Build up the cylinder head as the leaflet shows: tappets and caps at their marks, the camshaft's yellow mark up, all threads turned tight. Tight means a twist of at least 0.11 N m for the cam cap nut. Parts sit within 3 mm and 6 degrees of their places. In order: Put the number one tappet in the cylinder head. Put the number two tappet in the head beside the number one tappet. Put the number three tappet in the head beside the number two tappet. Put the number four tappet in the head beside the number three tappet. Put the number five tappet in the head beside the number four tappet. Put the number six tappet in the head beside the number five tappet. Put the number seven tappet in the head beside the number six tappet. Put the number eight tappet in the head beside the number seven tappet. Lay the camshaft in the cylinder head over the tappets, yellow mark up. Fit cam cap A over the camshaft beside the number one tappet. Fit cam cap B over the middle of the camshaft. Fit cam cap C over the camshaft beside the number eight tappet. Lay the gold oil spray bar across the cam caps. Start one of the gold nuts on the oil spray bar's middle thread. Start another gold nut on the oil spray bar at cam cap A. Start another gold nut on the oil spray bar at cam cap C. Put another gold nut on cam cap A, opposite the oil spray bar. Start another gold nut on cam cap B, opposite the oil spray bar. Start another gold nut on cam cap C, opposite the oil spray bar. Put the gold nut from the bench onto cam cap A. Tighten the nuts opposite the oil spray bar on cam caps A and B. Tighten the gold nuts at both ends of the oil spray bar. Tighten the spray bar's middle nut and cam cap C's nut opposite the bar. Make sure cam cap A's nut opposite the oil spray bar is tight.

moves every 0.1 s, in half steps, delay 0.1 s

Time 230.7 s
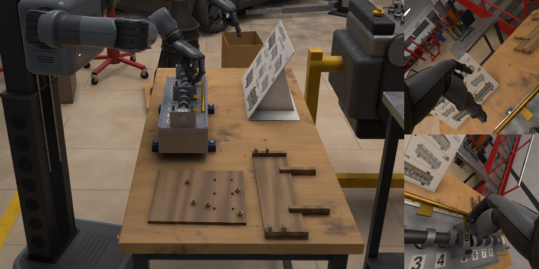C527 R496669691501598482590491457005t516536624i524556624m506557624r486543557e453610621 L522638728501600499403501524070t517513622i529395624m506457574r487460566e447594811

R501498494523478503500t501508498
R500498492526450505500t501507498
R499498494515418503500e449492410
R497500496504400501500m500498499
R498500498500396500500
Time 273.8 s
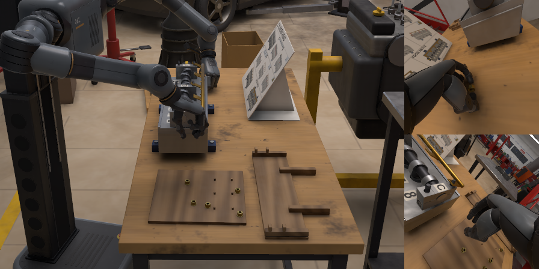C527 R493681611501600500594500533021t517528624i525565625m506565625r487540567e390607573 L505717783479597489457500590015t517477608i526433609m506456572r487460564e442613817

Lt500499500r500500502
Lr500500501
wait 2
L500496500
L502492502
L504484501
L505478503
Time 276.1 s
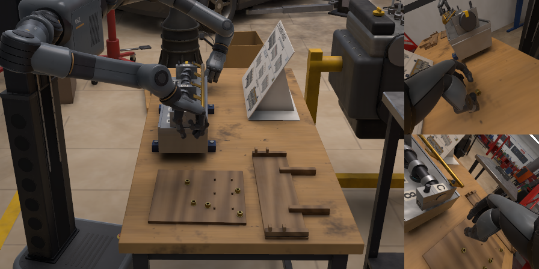C527 R494681611501600500594500533021t517528624i525565625m506565625r487540567e390607573 L507709782468595505517501599015t517476608i526432609m506456574r487460566e454620809

L496506489506570511500
L498506490506570509500
R500500502 L496506491508570509500
L494506489510570508500e535512462
L494506489510570508500
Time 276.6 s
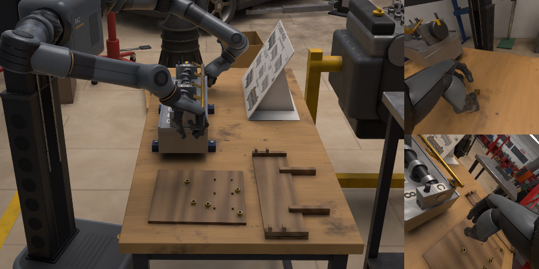C527 R494681611501600500594500533021t517528624i525565625m506565625r487540567e390607573 L506710781472591531574500568015t517476608i526432609m506456574r487460566e465627798

L494504491509566506500
L496502493507542503500
hold
hold
hold
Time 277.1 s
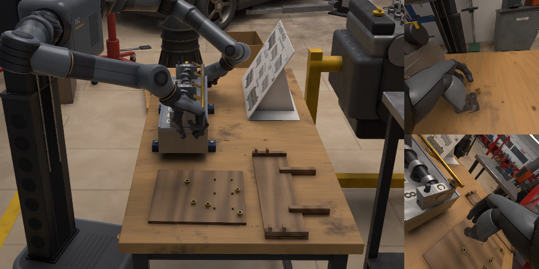C527 R493681611501600500594500533021t517528624i525565625m506565625r487540567e390607573 L505711780482588543591499541015t517476608i526432609m506456574r487460566e468628795

L495512505500500502500
L492522510500502502500
L494524511
L496518509
R500500498 L497514507
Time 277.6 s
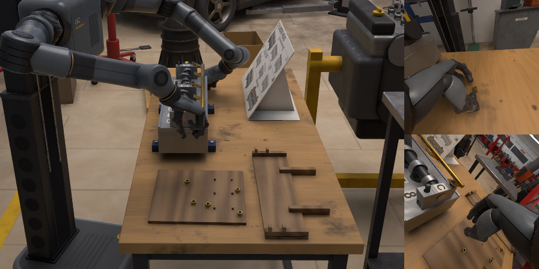C527 R494681611501600500594500533021t517528624i525565625m506565625r487540567e390607573 L504715782481588543591500540015t517476608i526432609m506456574r487460566e467630795

L497512505
L499508504
L498504502
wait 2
Lt500497500i500503500
Lt500495500i500505500
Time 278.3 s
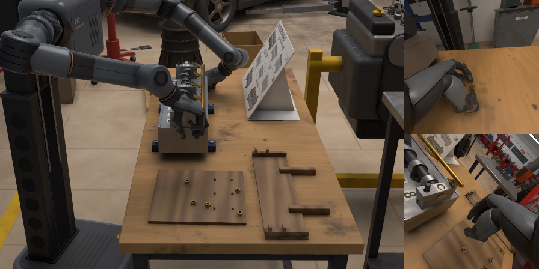C527 R493681611501600500594500533021t517528624i525565625m506565625r487540567e390607573 L504717783481588543591500540015t517476608i526432609m506456574r487460566e467631795

Li500505500
R500498502 L498502502i500506500
Li499506500
Lt499498500i499506499
Lt499498500i499506499
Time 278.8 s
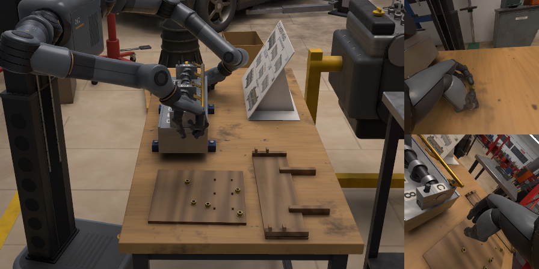C527 R494681611501600500594500533021t517528624i525565625m506565625r487540567e390607573 L504717783481588543591500540006t518471607i525441609m506456574r487460566e467631795

Lt500497500i500505500
Lt500501500i500501500
Lt500498499i500502498m500500499r500500499
L500502500t500497498m500500497r500500497
Lt500495499i500504498
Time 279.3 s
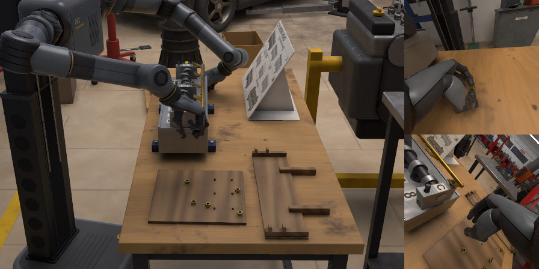C527 R494681611501600500594500533021t517528624i525565625m506565625r487540567e390607573 L504717783481588543591500540003t518470607i525444609m506456573r487460565e467631795

Lt500496499m500500497r500500497
Lm500500497r500500497
Lm500500497
L502500498m500500497r500500497
L502498498
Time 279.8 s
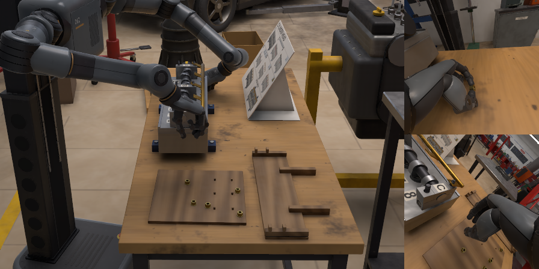C527 R494681611501600500594500533021t517528624i525565625m506565625r487540567e390607573 L504717783481588543591500540003t517470607i525444609m506456568r487460561e467631795

L501492496m500500497r500499498
R498500498 L503486495t501497499i500502499
R498500498 L503482493t501498499m500499500r500499500
L503482493m500500502r500499501
L503482493r500500502
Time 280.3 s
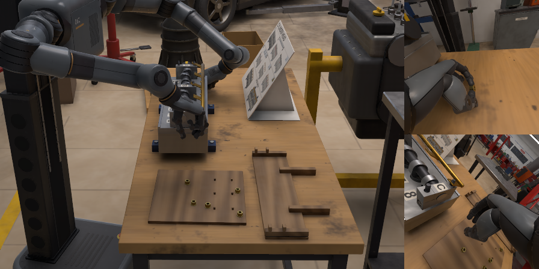C527 R493681611501600500594500533021t517528624i525565625m506565625r487540567e390607573 L504714781481588543592500540003t517470607i525444609m506455567r487459559e467629795

L501488496
hold
R500500502 L500500502
hold
L500500500496500499500
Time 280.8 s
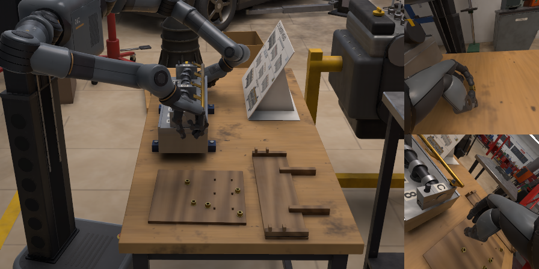C527 R493681611501600500594500533021t517528624i525565625m506565625r487540567e390607573 L505712781481588543591500540003t517470607i525444609m506456568r487459561e467629795

L504498499481496496500
L508496498463490491500e484482524
L508496500454486487500
L508496498452484487500
L508496498452486487500
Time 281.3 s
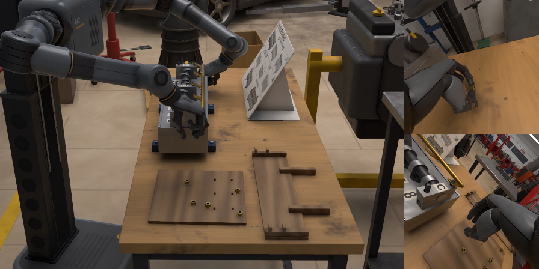C527 R493681611501600500594500533021t517528624i525565625m506565625r487540567e390607573 L507712779486598512588507548003t517470607i525444609m506456568r487459561e462625802

L508498498454486485500
L508498498456486483500
L507498496456486483500
L505500497456486483500
L506502499456486483500
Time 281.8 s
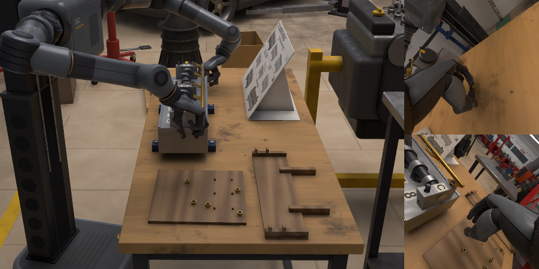C527 R493681611501600500594500533021t517528624i525565625m506565625r487540567e390607573 L509711777503595469583515554003t517470607i525444609m506456568r487459561e455626808

L507502496455486481500
L507502496457486480500
L505506497461488479500e474538512
L504512497468490482500e473548508
L500518498480494490500e484542499
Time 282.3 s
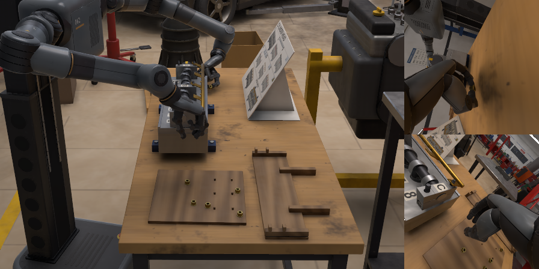C527 R493681611501600500594500533021t517528624i525565625m506565625r487540567e390607573 L512712775524575438580522556003t517470607i525444609m506456568r487459561e449634811

L500520500e496528493
L500516498
hold
hold
hold
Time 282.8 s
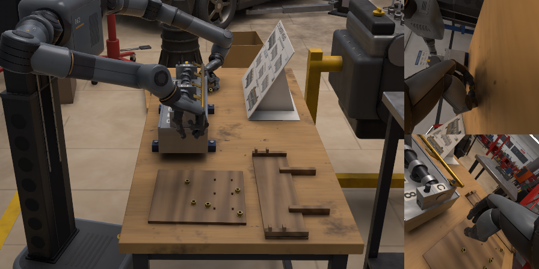C527 R493681611501600500594500533021t517528624i525565625m506565625r487540567e390607573 L512715775525572436579522556003t517470607i525444609m506456568r487459561e448637810

L500502500m500500501
Lt500499500i500501500m500500501
L500502500t500501500i500499500m500500499e496508501
Lt500502500m500500499
Lt500502500i500498500
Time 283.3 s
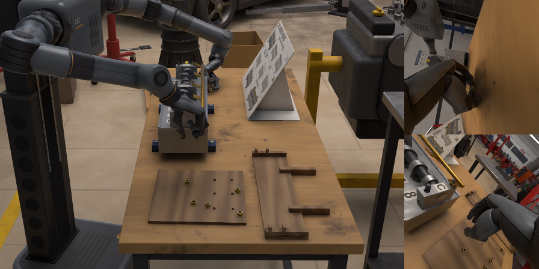C527 R493681611501600500594500533021t517528624i525565625m506565625r487540567e390607573 L512715775525572436579523557005t517471607i525443609m506456568r487459561e448638810

Lt500503500i500497500
Lt500505500i501492500m500500501r500500501
Lt500508500i501488500m500500504r500501503
L500494500t500505500m500500505r500501504
L500486500t500501500m500500505r500501504
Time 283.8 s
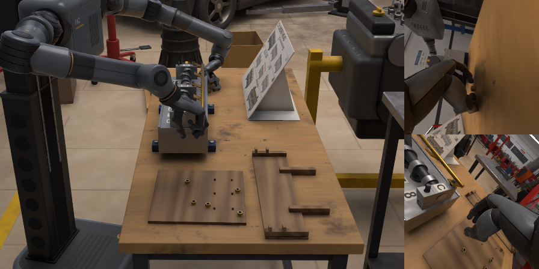C527 R493681611501600500594500533021t517528624i525565625m506565625r487540567e390607573 L512715775525572436579523556018t517479607i526432609m506456571r487460563e448638810

L498480500r500500503e487496509
L498476502m500500502e486498509
L500470500e486496509
L500468500m500500501e484498510
L500472500e487496509
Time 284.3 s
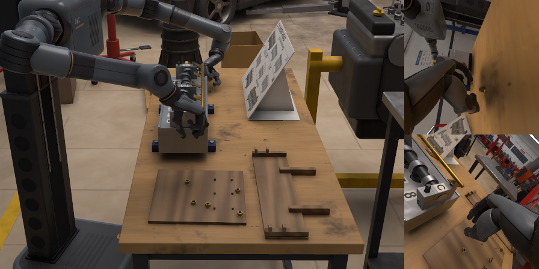C527 R493681611501600500594500533021t517528624i525565625m506565625r487540567e390607573 L512708775525572436579522557018t517477607i526430609m506456574r487460566e444637813

L500478500e491496506
L500486500
hold
hold
L500500498
hold
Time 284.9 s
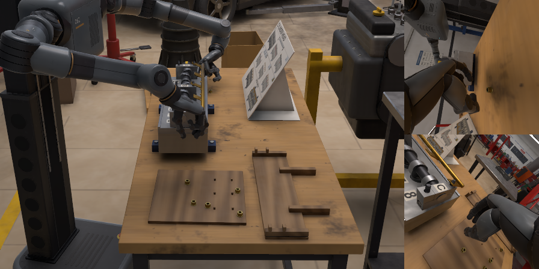C527 R493681611501600500594500533021t517528624i525565625m506565625r487540567e390607573 L512704775525572436579522557018t517477607i526430609m506456575r487460566e443636814

L500500500
Lt500502503i500496505m500500504
Lt500511513i501485514m500498521
Lt500522516i502472515m500477541
Lt500529511i503470508m500445543
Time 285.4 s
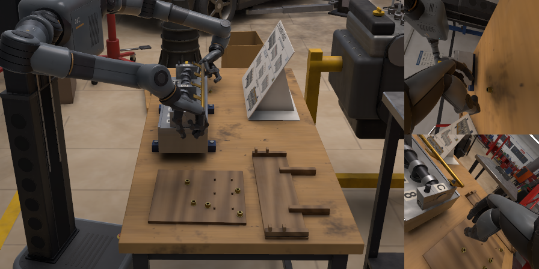C527 R493681611501600500594500533021t517528624i525565625m506565625r487540567e390607573 L512705775525572436579523556039t517488620i527413623m506453598r487460566e443636814

Lt500525502m500447527
Lm500464509
Lm500482500
Li500499500
hold
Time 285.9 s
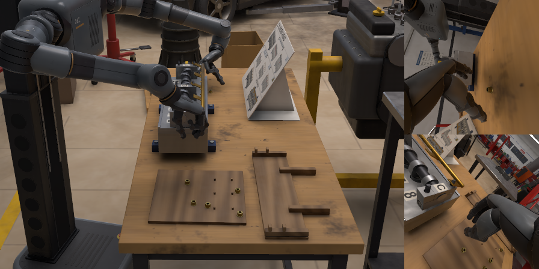C527 R493681611501600500594500533021t517528624i525565625m506565625r487540567e390607573 L512705775525572436579523556096t516513622i529394623m506395625r487460566e443636814

hold
L502494502520518506500t500489502i499509502m500504500
L505490503541534512500t500483502i499512502m500510500
L506488501549540510500t500483501i499511500m500511499
L504490499551540508500t500488500i499510500m500511500
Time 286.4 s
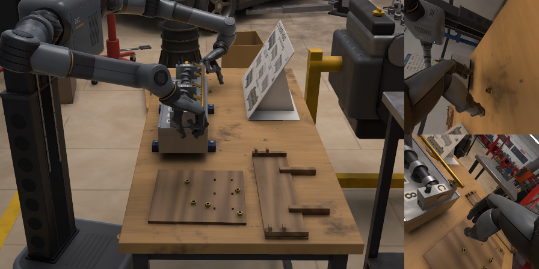C527 R494681611501600500594500533021t517528624i525565625m506565625r487540567e390607573 L512704776509587451588515544077t517498624i528406625m506402625r487460566e449634810

L502490498552540504500t500489500i499510500m500512500
L502492500551540500500t500487500i499512500m500512500
L500492502550540496500t500484500i499510500m500512500
L498492500548536494500i499510500m500512500
L498494500530522496500t500491500i499512500m500512500
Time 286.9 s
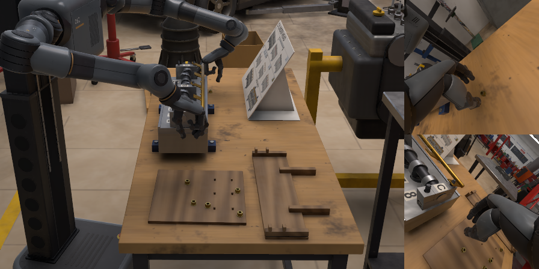C527 R493681611501600500594500533021t517528624i525565625m506565625r487540567e390607573 L512702777500600495599500513041t517478624i526421625m506420625r487460566e457632806

L500498500510508498500t500494500i499513500m500512500
Lt500498500i499506500m500507500
Lt500497500i500505500m500505500
Lt500498499i500503499m500501499
Lt501494499i500505499m500503499r500500498
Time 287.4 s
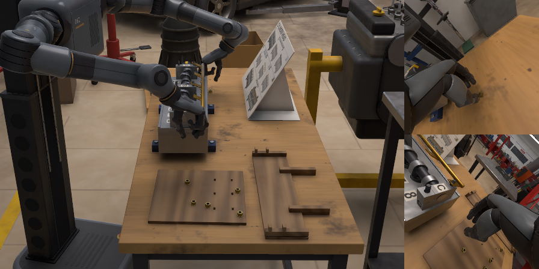C527 R493681611501600500594500533021t517528624i525565625m506565625r487540567e390607573 L512702778501600500600499509023t517472624i525434625m506432625r487460566e457632805

Lt500500499i500501500m500501500r500500501
L500500498t500497500i500502500m500502500r500500499
L500508498500498500500t500502501i500498501m500501501r500500501
L499524496500492500500i500499500
R500500498 L499536496500490500500e507512493
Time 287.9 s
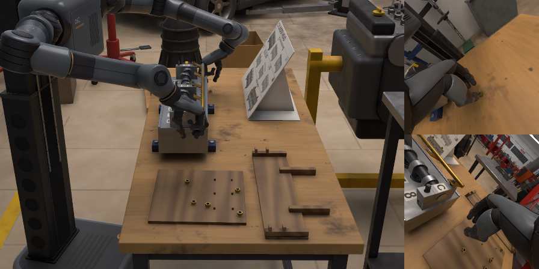C527 R493681611501600500594500533021t517528624i525565625m506565625r487540567e390607573 L512704777501600500599499512020t517471624i525435625m506434625r487460566e457633805

L500540498e508514490
L500534500e503514493
L498528500e505514493
L500516500500500500500e503508495
L500506500
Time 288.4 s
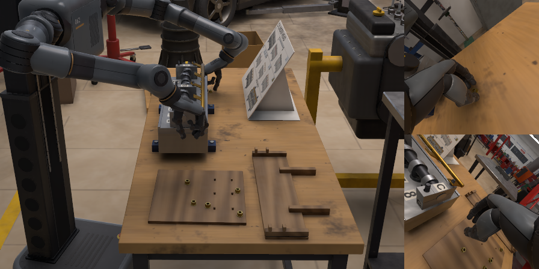C527 R493681611501600500594500533021t517528624i525565625m506565625r487540567e390607573 L512712777501600500599500514020t517472624i525435625m506435625r487460566e458636803

hold
hold
L500500500t500494500i500505500m500506500
L500502500
R500500502 L500504502t500494500i500505500m500506500
Lt500498499i500501499m500502499
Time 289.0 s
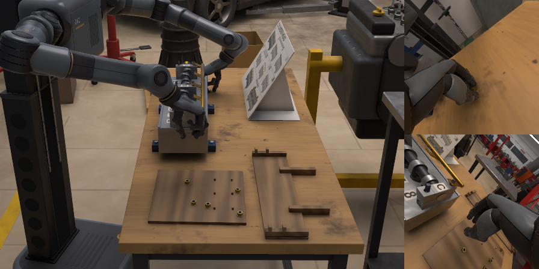C527 R493681611501600500594500533021t517528624i525565625m506565625r487540567e390607573 L512713777501600500599499514010t517466624i525439625m506440625r487460566e458636803

Lt501491497i500505499m500505498r500500499
Lt502481493i499510497m500509496r500500497
Lt503473489i499514495m500513494
Lt502475489i499514494m500514493r500500497
L500496498t502479491i499513495r500500497
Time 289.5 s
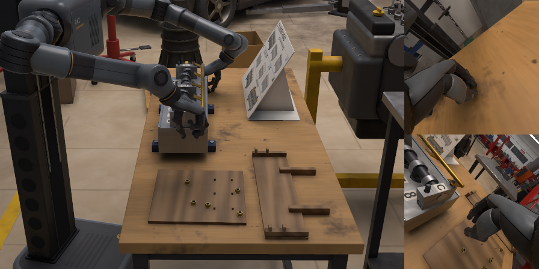C527 R493681611501600500594500533021t517528624i525565625m506565625r487540567e390607573 L512713777501600500599499514002t517461622i524442624m506442625r487460563e458636803

L500476500500498500500t502481492i499511495m500513493r500500497
L504450499500492498500t502483493i499510496m500511494r500500497
L515426493500476492500t502485494i499509497m500510495r500500497
L523410481501460487500t502486495m500511495
L525404462503444485500t502487495i499508497r500499498
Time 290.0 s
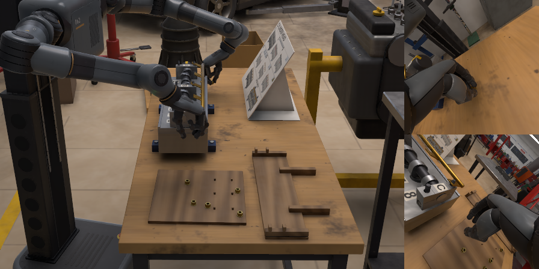C527 R493681611501600500594500533021t517528624i525565625m506565625r487540567e390607573 L515698775506600501595494531003t517461622i525442624m506441625r487460559e456630807

L523404442505434485500t501488496m500510495
R500500498 L517414425507428484500t501489496m500508496r500499499e485454517
L509428416507426486500t501489496i499507497m500509495r500499499
L503442414506428491500t501489496i500506498r500499499
L498454413505430493500m500508496r500499499
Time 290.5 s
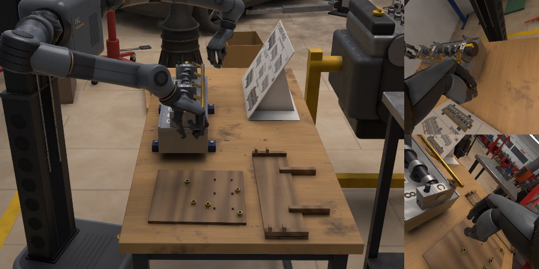C527 R493681611501600500594500533021t517528624i525565625m506565625r487540567e390607573 L519676756514598515554480581003t517462623i524442624m506442624r487458557e453619811

L496462413503432495500t501487496i499507498m500509496
L493468416501432496500t501486495m500509495
L491476418498434498500
L488478421495436497500t501487495
R500500502 L486482421493438497500t501488496
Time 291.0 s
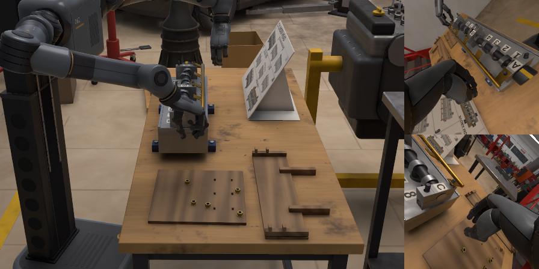C527 R493681611501600500594500533021t517528624i525565625m506565625r487540567e390607573 L516667733505597522495478597003t517462623i524442624m506442624r486457556e454617810

L484486424491442496500e511496492
L483488426491444494500
L479490429489446494500t501489497m500508496
L477490427488446492500i500506498
L472492426488448490500t501489496
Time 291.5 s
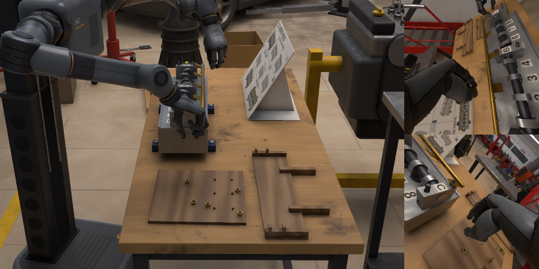C527 R494681611501600500594500533021t517528624i525565625m506565625r487540567e390607573 L511664713499599514446488583004t517463623i524443624m506442624r486457556e458619807

R500500498 L468494423487448488500t501490496m500507496
L461496420489448486500t501491497i500505498m500506497
L456496425491452486500t500492497m500507496
L452496436491460487500t501489496i500506498m500508496
L455498458494470489500t501488496
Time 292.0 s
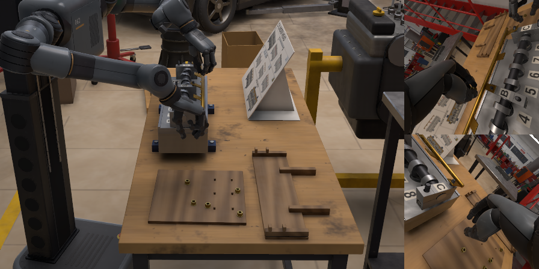C527 R494681611501600500594500533021t517528624i525565625m506565625r487540567e390607573 L500663693506600506414503552004t517463623i524443624m506442624r486457556e468631793

L461500477496480493500t501486496i499507498m500509496
L476500493497490496500t501486495i499508497
R500498502
Lt501488496i500507497m500508496
R500500502 Lt501490496i500506498
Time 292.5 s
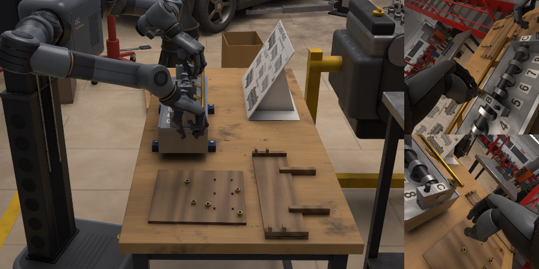C527 R493681611501600500594500533021t517528624i525565625m506565625r487540567e390607573 L494663690510599504410507543003t517462623i524443624m506442625r486457556e470634789

Lt501490497
L500502500
L500510500502498502500
R500500498 L498518498
R500500498 L500518498
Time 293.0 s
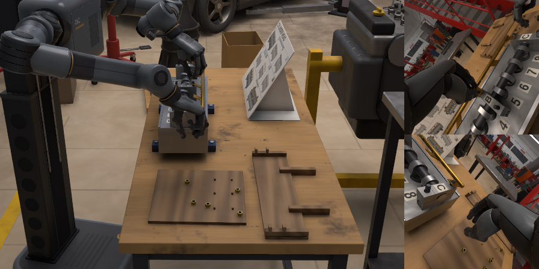C527 R493681611501600500594500533021t517528624i525565625m506565625r487540567e390607573 L495665690509599506410506542004t517463623i524443624m506442624r486457556e471635788

L500514500t501490497i500505498
L498512500
L498512500t501491497m500507496
hold
L500502500
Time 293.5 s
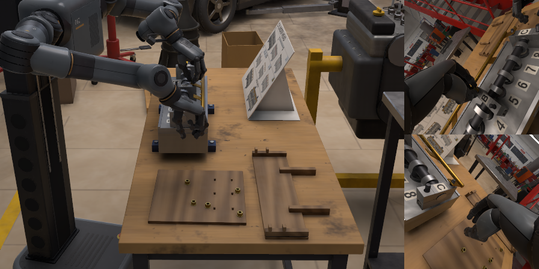C527 R493681611501600500594500533021t517528624i525565625m506565625r487540567e390607573 L494668690509599506410506542004t517463623i524443624m506442624r486457556e470636788

Lt501489496m500508496
hold
Lt502488496i500506498
L500502500t502487496m500509496
L502506500500502500500i499507497m500509495
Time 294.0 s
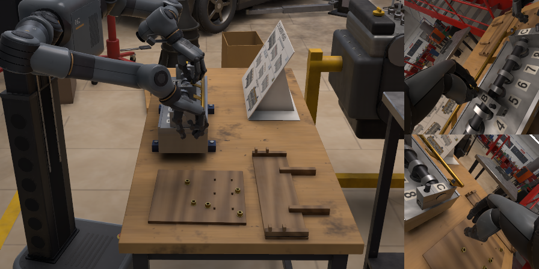C527 R493681611501600500594500533021t517528624i525565625m506565625r487540567e390607573 L494668690509599505410506542004t517463623i524443624m506442624r486457556e470636788

L500508500500506500500t501487495
L500508500500514500500
L500504500500532500500i500506498
L500502502500548500500t501484494i500506498m500509496e476470544
L498504502500564500500t502481493i499508497m500510495
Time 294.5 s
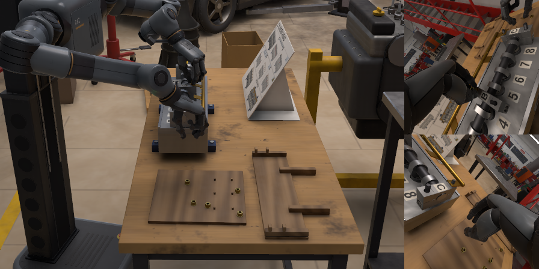C527 R493681611501600500594500533021t517528624i525565625m506565625r487540567e390607573 L495669690510599503422506562004t517464623i524444623m506443624r486457556e467633794

L500504502500576502500
L500502502500576502500
L500502502500568500500
L500502502500562500500
L500502502500560502500
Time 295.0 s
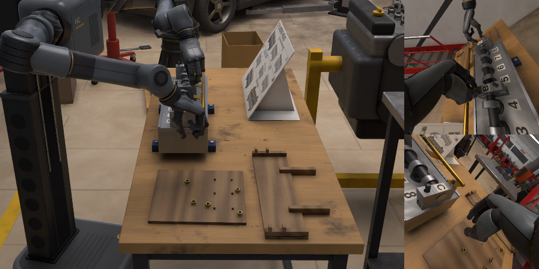C527 R493681611501600500594500533021t517528624i525565625m506565625r487540567e390607573 L495669690511599497476505597003t517463623i524444623m506443624r486457556e462622803

L502502502500562502500
L502502502500564502500
L502502502500570500500t500483494
R500500502 L502502502500578500500
L502502502502590502500t499484494m500508496
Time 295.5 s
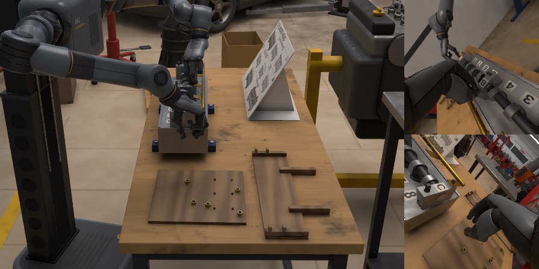C527 R493681611501600500594500533021t517528624i525565625m506565625r487540567e390607573 L495669691507599491538506592004t518463623i525441624m506444623r486457556e467622797

L502502502502600502500
L502500502500602500500
L502500500500596500500t499485495
L500496500502560500500e527498441
L500490500502522500500
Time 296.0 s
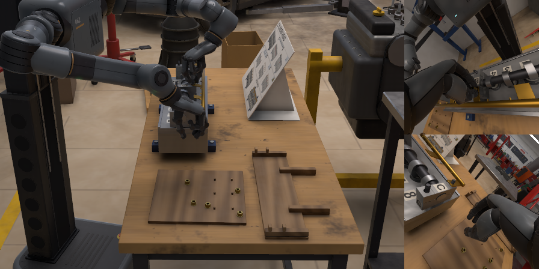C527 R494681611500600500594500533021t517528624i525565625m506565625r487540567e390607573 L495669690497599489593506535004t517463623i524442624m506443624r486457556e478627777

R498498500 Lt500486495i499508497
Lm500508496
Lt500488496m500506497
Lt499489496i500507498
R497502496 Lt499492497i500505498m500504498
R497514484500492500500 Lt500497499i500502499m500502499
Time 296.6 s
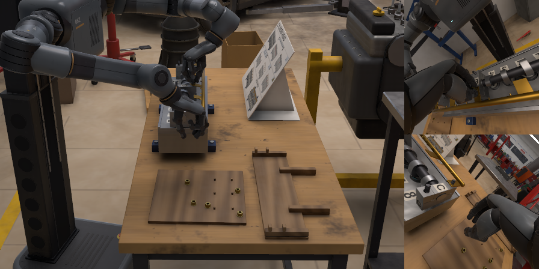C527 R494681611501600500594500533021t517528624i525565625m506565625r487540567e390607573 L496669691497599490594506534003t517463623i524442624m506444624r486457556e478626776

R496526472500484500500 Lt501500500i500500499m500499500
R495534468500478500500 Lt501501500i500499500
R495534466500474500500 L500498500t500502500i500498500m500497500
R495532466498472500500 L503480504500498500500t500503500i500497500m500497500
R497532466498472500500 L508460511500494500500t500506500i501494500m500493500r500501502
